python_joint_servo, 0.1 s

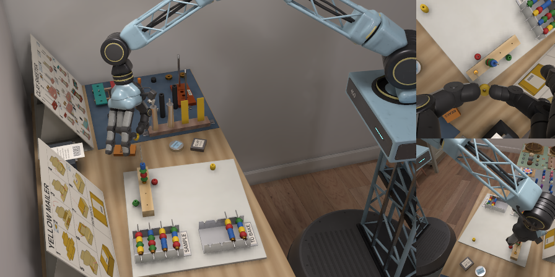R joints 19 56 17 69 1 65 -61, 858 -60 192, -12 28 -95, 62 77 15, 11, tips 0 -20 158, 30 94 176, 0 15 160, -30 101 174. Torso joints 585. Camera 841 1237 1228, -12 -76 -63, -99 16 0
arm.servo_j([0.323, 0.982, 0.299, 1.197, 0.017, 1.141, -1.060])
arm.gripper.move(0.011)
arm.move_thumb(0.000, -0.020, 0.158)
arm.move_index(0.030, 0.094, 0.176)
arm.move_middle(0.000, 0.015, 0.160)
arm.move_ring(-0.030, 0.101, 0.174)
torso.move(0.585)

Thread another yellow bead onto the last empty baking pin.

arm.servo_j([0.328, 0.981, 0.295, 1.212, 0.023, 1.123, -1.047])
arm.gripper.move(0.000)
arm.move_thumb(0.000, -0.016, 0.156)
arm.move_middle(0.000, 0.011, 0.158)
arm.move_ring(-0.030, 0.107, 0.170)
